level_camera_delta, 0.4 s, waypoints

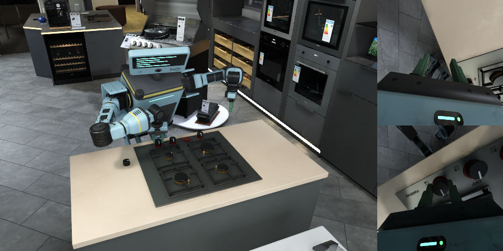R -178 902 1427, -2 98 20, 99 0 11, 35. L 270 815 1670, 0 100 -1, -24 -1 -97, 51. Base. Camera 1812, 0 49 87, 100 0 0

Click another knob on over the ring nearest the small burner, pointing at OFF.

R500508500500502500490 L500499499 B500500500
